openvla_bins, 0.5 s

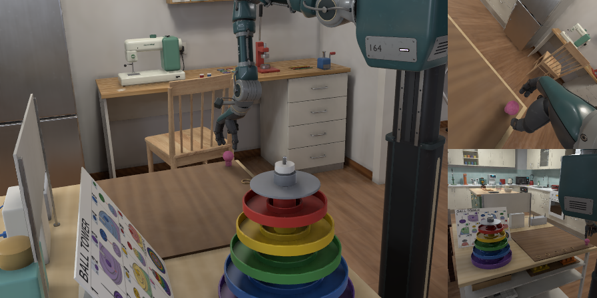R 13 -19 1668, 6 95 30, -58 -21 79, 59, tips 15 10 124, 23 84 125, 6 84 125, -10 40 66, -22 39 60. Base. Camera 616, -5 -94 -33

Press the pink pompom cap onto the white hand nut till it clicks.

128 149 138 128 130 129 128 128 132 128 128 123 127 128 124 128 128 128 128 128 128 128 128 128 128
